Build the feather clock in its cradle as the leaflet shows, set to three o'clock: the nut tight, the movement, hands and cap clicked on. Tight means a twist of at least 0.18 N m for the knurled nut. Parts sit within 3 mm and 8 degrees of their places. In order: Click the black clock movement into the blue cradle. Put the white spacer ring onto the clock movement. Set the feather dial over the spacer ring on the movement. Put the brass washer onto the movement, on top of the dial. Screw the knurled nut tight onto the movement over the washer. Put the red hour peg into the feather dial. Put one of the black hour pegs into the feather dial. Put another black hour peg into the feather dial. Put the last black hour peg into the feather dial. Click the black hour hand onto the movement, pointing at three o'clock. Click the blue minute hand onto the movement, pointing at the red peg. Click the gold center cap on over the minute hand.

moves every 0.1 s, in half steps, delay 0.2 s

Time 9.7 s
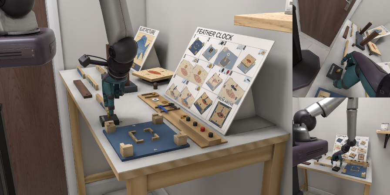C519 R467593489492600498471500596044t515507624i515587625m506544574r490540566l478539559e470457457

R498518501e503520482
R498512501e498512480
Re496512480
hold
R498500501
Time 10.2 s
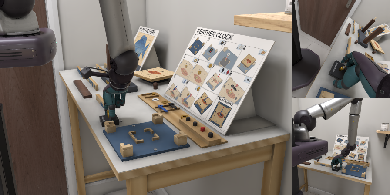C519 R467599489492600498471500596044t515507624i515587625m506544574r490540566l478539559e471462453

hold
Rt500506500i500494500
hold
Rt500506500
Rt500504500i500495500
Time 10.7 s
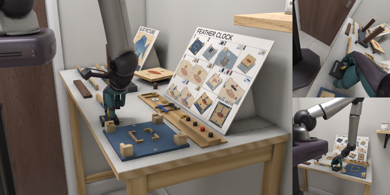C519 R467599489492600498471500596037t515511624i515583625m506544574r490540566l478539559e471462452

Ri500495500
Rt500504500i500494500
Rt501519498i502482498m500500498r500500498l501500498
Rt502532493i503470493m500500497r500500497
Rt503536491i504466491m500500497l501500497
Rt503537490i504464489m500500497r500500497
Rm500500497r500500497l501500498
Rm500500497l500500498
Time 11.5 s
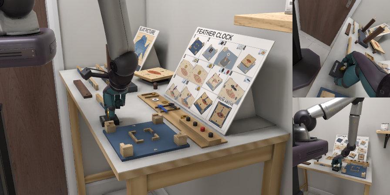C519 R467599489492600498471500596032t515514624i514579625m506544571r490540563l479539557e471462452

Rm500500497r500500497l500500498
hold
Rm500500497r500501497l500501498
R498496501
R498490501t502537489m500500497r500501498l500501498
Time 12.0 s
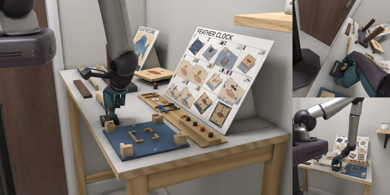C519 R467599489492600498471500596032t515515625i513579625m506544566r490540559l479540554e471462452

R505470496499500498500
R516442489496500493500
R533426478492496488500m500501499r500501499l500501499
R551428466489494484500
R563446452490492486500
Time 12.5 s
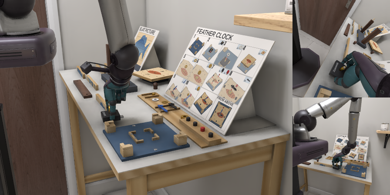C519 R470591487495600496471503596032t515515624i513579625m506544563r490541557l478541552e466454454

R569468438493492492500t501536490i506463489r499501499
R569486423498490499500e509508502
R565500416502490506500e522530489
R562512413505490509500e532548480
R558520414508492512500e536564473
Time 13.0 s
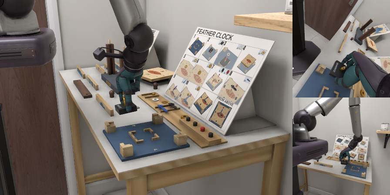C519 R485584474501600492465508593032t514515624i513579625m506545563r490543556l478542551e464450457

R550526423508492512500
R538532439505494511500
R524530460504496507500
R513524480
R504516493
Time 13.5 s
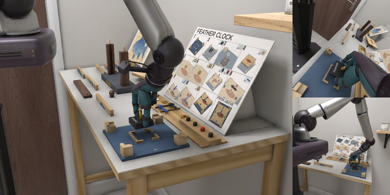C519 R495590459492600497459500591032t514515624i513579625m506545563r490543556l478542551e471463451

hold
hold
R498500501
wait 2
R498504501498500501500
R498510501497502503500
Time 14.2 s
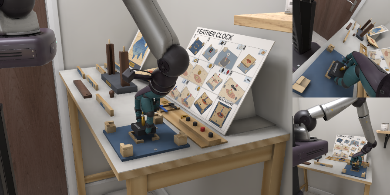C519 R495592458492600497459500591032t514515624i513579625m506545563r490543556l478542551e472466450

R498514501
R498512501
R499508498500502500500
R499504498
R500502500
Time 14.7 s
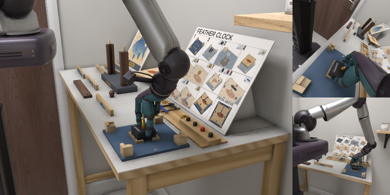C519 R495595458491599496460500592032t514515624i513579625m506545563r490543556l478542551e473468450

R499502504
R497500505
R495502506
R494502502t501536490
R494502500
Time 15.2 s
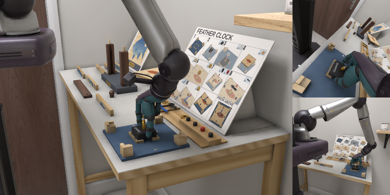C519 R496595458491599496461500592032t514515624i513579625m506545563r490543556l478542551e473468450

R497500497
hold
R500500500
R498502501
R498504501
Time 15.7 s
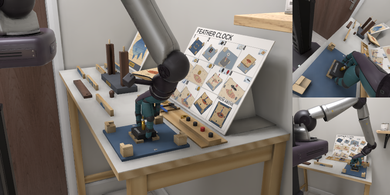C519 R495596458491599496461500592032t513515624i513579625m506545563r490543556l478542551e473468450

R498506501
hold
hold
hold
R498506501t503540487i507459486
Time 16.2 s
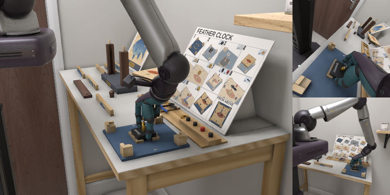C519 R495597458491599496461500592032t513515624i513579625m506545563r490543556l478542551e474469450

R498512501t503543485i507457484
R498518501i507456484
R496522499t502543485
R494524500t504543485
R494526500
hold
R494522500
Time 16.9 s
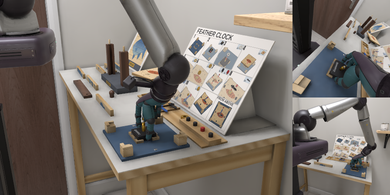C519 R496598458491600496462500592031t515516624i516580625m506545563r490543556l478542551e474470449

R494514500
R494504500
R492498500
R494492500
R494492500
hold
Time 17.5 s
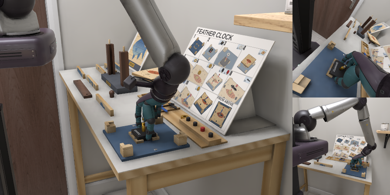C519 R496597458491599496461500592031t515516624i516580625m506545563r490543556l478542551e474470449

hold
R494496500
R494498500t503533491i503465491
Rt501512499i501488499
Rt500499500i500501500
Rt501497500i501503500
Rt501496499i501505500
Rt501488499i500511500m500499505r500500503l501498504
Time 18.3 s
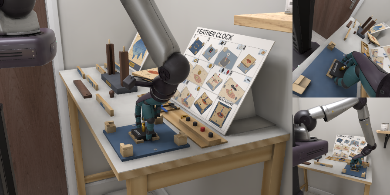C519 R495597458491599496461500592035t514513624i516582625m506545563r490543556l478542551e474469449

Rt500491500i499508500m500499506r500499504l500499503
Rt500496501i499501500m500500506r500498507l501498506
Rm500500506r500499504
R498490501t500502500m500500505r500501503l500500503
R498478501t500502500m500500504r500500502l500500502
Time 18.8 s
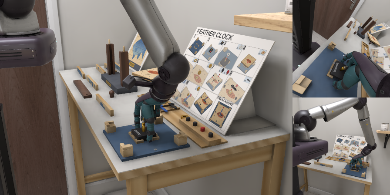C519 R495597458491599496461500592047t515505624i515589625m506544570r490541562l479539557e474469449

R498458501m500500502r500500502
R499444502
R498440501r500500501l501500501e484456517
R498448501r500499501
R496466501
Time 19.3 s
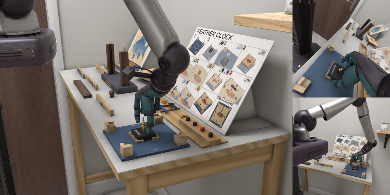C519 R495589458491599496461500592044t515506624i515588625m506544574r490541565l478539559e471463451

Rr500499501
hold
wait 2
Rt500498500i500502500
Rt500492500i500508500
Rt500486500i500514500
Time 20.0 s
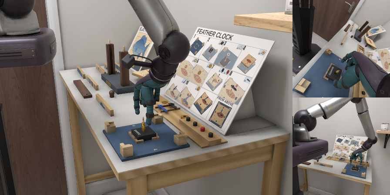C519 R495584458491599496461500592046t515505624i515589625m506544574r490540566l479539559e470460452

Rt500484499i500515499
hold
hold
hold
hold
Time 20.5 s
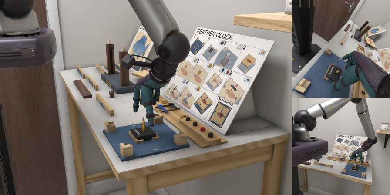C519 R495584458491599496461500592070t515489623i515604624m506544574r490540566l479539559e470460452

R499496502499500498500t500502501i500499501
R499484511502506491500t500515501i500488501
R500470527502510485500
R502466556505518476500i500487495
R504470586506520469500t500507495i500488487
R507480610507522469500t500510489i500487483
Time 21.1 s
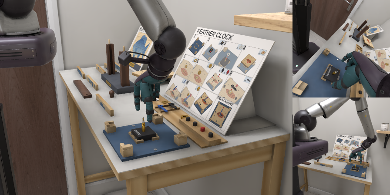C519 R496581462498600497465502594049t515503624i515590624m506544574r490540566l479539559e466454452

R509490624509522472500t500511483i501490487
R511498630508522479500t500509486i501492494e492486507
R511504630508522483500t501508492i501497499e504500507
R513508630507520490500t500503497i500497500e515510510
R513512630508518493500i500499500e526522509
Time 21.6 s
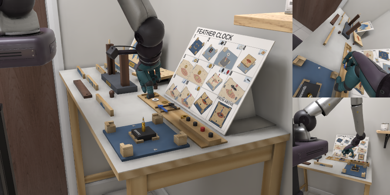C519 R499579487517599501482502598026t516517607i516574607m506544574r490540566l479539559e461448454

R515516629508518500500t500505499i501494498m500500499r500500499l500500499e536530516
R515520629507520504500t500503500i500499500m500500501r500501500l500500501e545538524
R517526628505520509500t501505499i501494498m500500499r500500499l500500499
R516530627504520513500t501500500i500502501m500500501r500500501l500500501
R515536616503520518500t500499501
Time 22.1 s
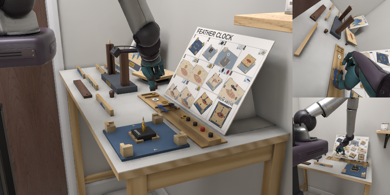C519 R503583515516599503496498600019t516522606i517570607m506544574r490540566l479539560e469454459

R513540600504520520500
R511542574501518518500
R507540552501516516500
R504530528501512510500
R501522512502508506500
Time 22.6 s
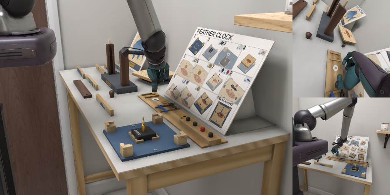C519 R506592535503600503510497599021t516522607i517572607m506544574r490540566l478539560e480464472

R501512502
hold
hold
hold
hold
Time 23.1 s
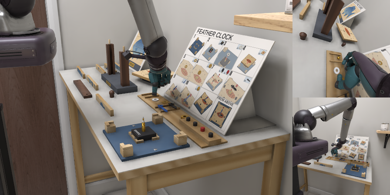C519 R506595537500600504514496599021t516522607i517572607m506544574r490540566l478539560e481467472

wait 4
R501518502
R502536506e516534506
R500542506
R499532502
R498520501
R498514499
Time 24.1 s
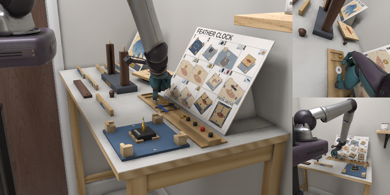C519 R507601538500600504514496599021t516522607i517572607m506544574r490540566l478539560e484473472

hold
R499504498
hold
hold
R498500501
hold
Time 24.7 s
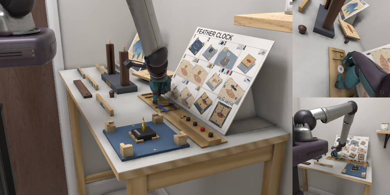C519 R507603538501600504514496599021t516522607i517572607m506544574r490540566l478539560e484475472

hold
hold
R498500499
R498502499i499501501
hold
Rt501500500
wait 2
Rt501505500i501495500
hold
Ri501495500
Rt500502500i501495500
Ri501495500
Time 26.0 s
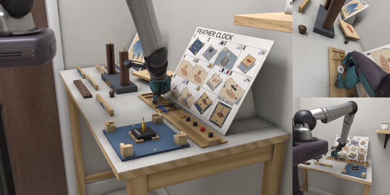C519 R507603538501600504514496599015t517526606i517568608m506544574r490540566l478539560e485475471

Rt499497500i500495500
Ri500495500
Rt500496500i501495500
Ri501495500
Ri500495500
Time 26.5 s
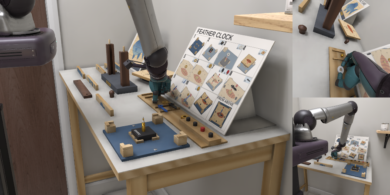C519 R506603538500600504514496599013t517525606i518562608m506544574r490540566l478539560e485475472

Rt500501500i500499499l500500499
Rt500504499i500498498m500500498r500500498l501500498
Rt500505499m500500497r500500497l501500497
Ri500496498m500500497r500500497
Ri501495498m500500497r500500497l501500497
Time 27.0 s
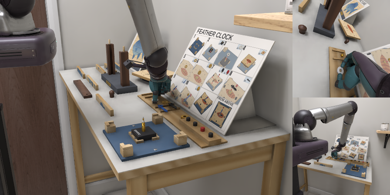C519 R507603538500600503514497599012t517525606i518560608m506544573r490540565l479539559e485475472

Rm500500497r500500497
Rm500500497r500500497l500500498
Rm500500497r500500497l500500498
hold
R498494501m500500497r500501498l500501498
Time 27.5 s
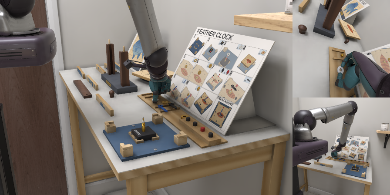C519 R507603538501600503514497599011t517526606i518561608m506544568r490540560l479539554e485475472

R498486501
R498478501
R496470495499500498500m500501499r500501499l500501499
R492456471500500487500
R487444443503500474500
R482442411503500468500
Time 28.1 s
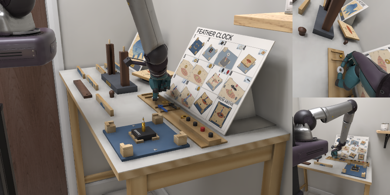C519 R506598537502600503514497599012t517526607i518561608m506545565r490541558l478541552e483471470

R481450393504500470500e412520313
R481460387503500474500
R483466386502500479500
R481472385502500485500
R483476384501500489500e411474430
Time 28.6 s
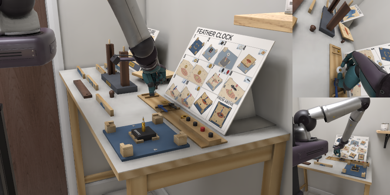C519 R504589518522597505513492599012t517526607i518561608m506545565r490541558l478541552e465473434

R482480382
R484482382500500500500
R484484382499500504500
R484488382498500509500
R484490382498500515500
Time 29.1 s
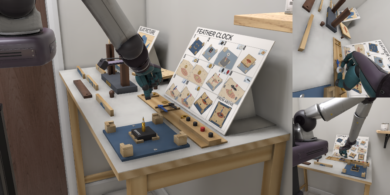C519 R501584493527596506512490599012t517526607i518561608m506545565r490541558l478541552e448465424

R486492381498500521500e495456526
R488496387497500526500e514466533
R489500399496500528500
R493506421495500526500
R496512443497500524500
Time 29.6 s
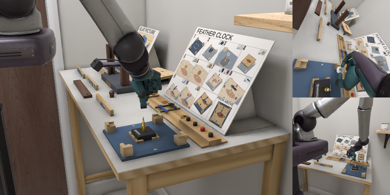C519 R497582468515599505513493599012t517526607i518561608m506545565r490541558l478541552e446457428

R497514468499500517500
R497512484499500511500
hold
R498504499499500502500
hold
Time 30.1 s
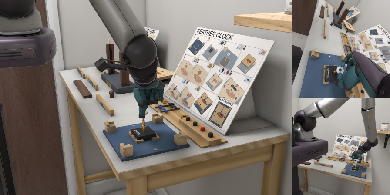C519 R496585458501600504514496599012t517526607i518561608m506545565r490541558l478541552e451459430

hold
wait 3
R497498503
R497498505t499502499r500501499
hold
hold
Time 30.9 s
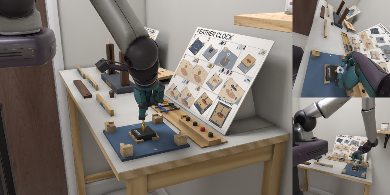C519 R496585458500600503514497599012t517526607i518561608m506545565r490541558l478541552e451459430

hold
R499498504495500510500
R500498506491500519500
R502498506491498519500
R499502504
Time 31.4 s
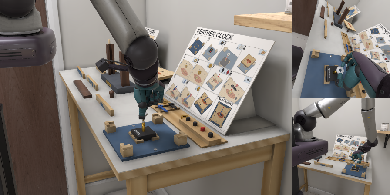C519 R496585458498600502514498599012t517526607i518560608m506545565r490542557l478541552e453458433

R498514501
R496526501
R498530501
R498526501
R498518501
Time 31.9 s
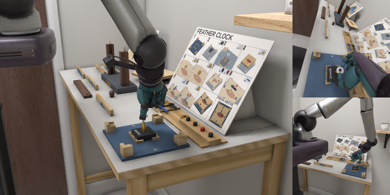C519 R496589459490600499513502599012t517526607i518560608m506545565r490542557l478541552e457461435

R498510501
R498508501
R498508501
hold
R498504501
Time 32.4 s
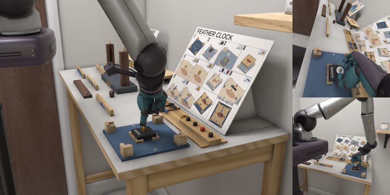C519 R496592459490600499513502599012t517526607i518560608m506545565r490542557l478541552e458463434

hold
hold
hold
R498508501
R498516501
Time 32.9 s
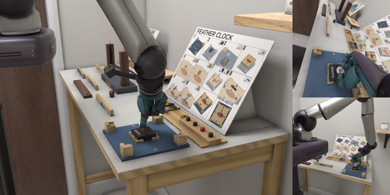C519 R496593458490600499513502599012t517526607i518560608m506545565r490542557l478541552e458464434

R498522501
R498520501
R498516501
R498512501
R498508501
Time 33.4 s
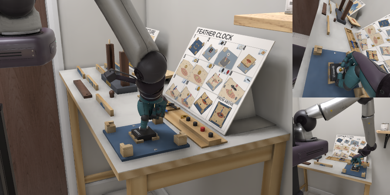C519 R496596458490600499513502599012t517526607i518561608m506545565r490542557l478541552e460467432

R498506501
hold
hold
hold
Rt499501499i500498499
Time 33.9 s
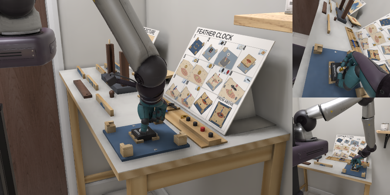C519 R496598458491600499513502599012t517526607i518561608m506545565r490542557l478541552e460468432

Rt500500501i500499500
Rt500498500i500502500
Rt500495500i500504500
Rt499492499i499511499m500499502r500499502l500500502
Rt500497500m500499505
Rt500502500i499506500m500500506r500499506l501498505
Rm500500506r500499505
R498492501m500500505l500500503
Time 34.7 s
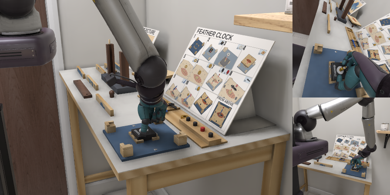C519 R496598458491600499513502599022t516521607i517571607m506544569r490541560l478540554e460468432

R498480501r500500502l500500502
R498462501r500500502l500500502
R498442501
R498426501r500500502
R499416502e474436526
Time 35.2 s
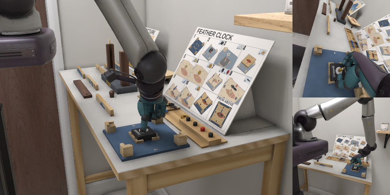C519 R496593458491600499513502599019t516523607i517571608m506544574r490540565l479539559e458464433

R497422503e475440528
R497434503e478452525
R498456501e484470515
R498476501e492484507
R498490499e497494503
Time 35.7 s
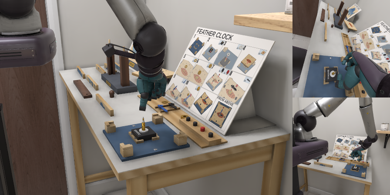C519 R496578459491600499513502599019t516523607i517571608m506544574r490540566l479539559e453453438

Re500498500
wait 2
Rt501499501i500501502m500500501
Rt501494508i500508510m499501512
Rt501483516i501521517m498514535
Rt501472515i503529513m499537546
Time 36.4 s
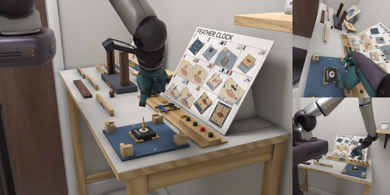C519 R496577458491600499513502599020t517523608i517572609m506544575r490540566l479539559e453452438

Rt499473508i506524505m501557537
Rt498482501i506512500m502543518
Rt497492498i504504499m501527502
Rm500511499
hold
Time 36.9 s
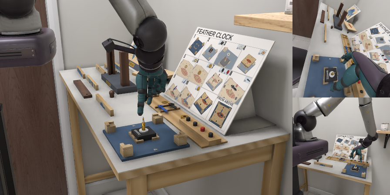C519 R496577458491600499513502599096t516490624i523605624m506598627r490540566l479539559e453452438

Rt500499500
hold
hold
hold
hold
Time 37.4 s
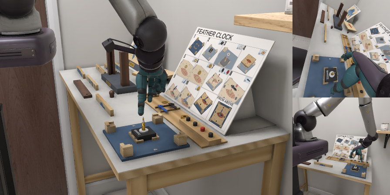C519 R496577458491600499513502599096t515488623i524606624m506606626r490540566l479539559e453452438

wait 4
R499494502501508502500t500514501i500486501m500491499
R500488506500518506500t500516501i500483501m500489499
R500482515496530509500t500514501i500486501m500489500
R503478524496536514500t500512500i500487500m500487500
R504478536496540514500t500514500i500487500m500487500
R505480544496542514500t500513500i500489500m500488500
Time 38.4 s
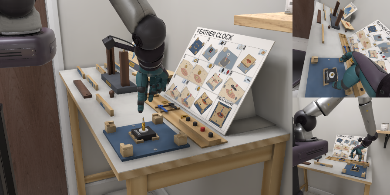C519 R496574460485599499527505596069t515505625i524587626m506592625r490540566l479539559e452449441

R506482555496542514500t500511500i500494500m500488500
R505484561496542516500t500502500i500495500m500489500
R506484569496542516500t500502500i500496500m500495500
R505486574496542516500t500499500i500499500m501500500
R507488579496542514500t500505500i500498500m500499500r500500499
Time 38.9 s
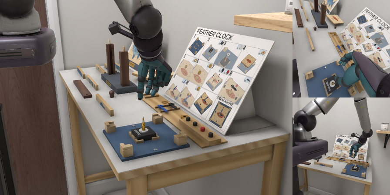C519 R498571470476597502552511585041t515518625i523575625m506574625r490540566l479539559e453443449

R506490584496542514500t500503500m500498500r499500500
R505490588496542514500t500504500i500497500r500500499
R506492590496542516500t500501500i500499500r500500501
R507492594496542516500
R505494596496542516500t500499500i500501500e515484585
